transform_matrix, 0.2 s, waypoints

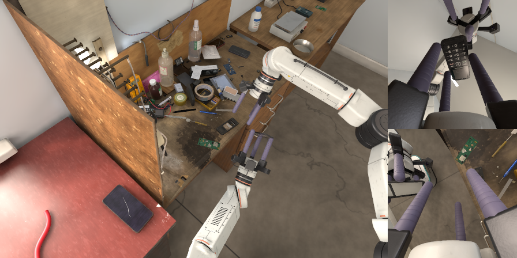R 674 -431 160, -1 52 -85, 96 26 14, 78. L 570 -385 173, 26 -83 49, 75 49 44, 65. Camera 464 179 959, 33 -44 -83, -75 -66 5
right matrix: -0.293 0.956 -0.011 0.674 0.813 0.256 0.523 -0.431 0.502 0.144 -0.853 0.160; gripper: 0.078
left matrix: 0.605 0.753 0.261 0.570 -0.251 0.491 -0.834 -0.385 -0.756 0.439 0.486 0.173; gripper: 0.065

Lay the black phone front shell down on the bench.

right matrix: -0.374 0.926 -0.054 0.656 0.715 0.325 0.619 -0.430 0.591 0.192 -0.784 0.176
left matrix: 0.605 0.752 0.262 0.571 -0.251 0.492 -0.834 -0.385 -0.756 0.439 0.486 0.173; gripper: 0.050
